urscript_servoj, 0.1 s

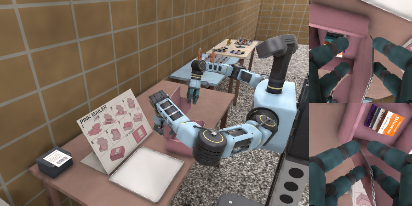R joints 86 48 -71 104 104 -86 -63, 466 -106 187, 0 41 -91, -50 79 35, 8, tips 19 -8 129, 19 16 129, -19 17 130, -19 -1 129. L joints 108 65 -99 102 -63 81 55, 473 229 184, 3 -40 -92, 95 30 -10, 28, tips 19 22 131, 19 -22 131, -19 -22 131, -19 22 131. Torso joints 601. Base. Camera 90 1034 789, 43 -78 -46, -88 -48 -2
servoj([1.4963, 0.8324, -1.2342, 1.8088, 1.8162, -1.5006, -1.0972]) # right
rq_move(238) # right
set_thumb([0.019, -0.008, 0.129]) # right
set_index([0.019, 0.016, 0.129]) # right
set_middle([-0.019, 0.017, 0.130]) # right
set_ring([-0.019, -0.001, 0.129]) # right
servoj([1.8900, 1.1421, -1.7212, 1.7801, -1.1020, 1.4086, 0.9549]) # left
rq_move(192) # left
set_thumb([0.019, 0.022, 0.131]) # left
set_index([0.019, -0.022, 0.131]) # left
set_middle([-0.019, -0.022, 0.131]) # left
set_ring([-0.019, 0.022, 0.131]) # left
set_torso([0.601])
set_base([0.000, 0.000, 0.0000])

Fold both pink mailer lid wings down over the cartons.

rq_move(255) # right
set_thumb([0.019, 0.009, 0.120]) # right
set_index([0.019, -0.009, 0.116]) # right
set_middle([-0.019, -0.011, 0.116]) # right
set_ring([-0.019, 0.022, 0.113]) # right
set_index([0.019, -0.021, 0.131]) # left
set_ring([-0.019, 0.023, 0.131]) # left
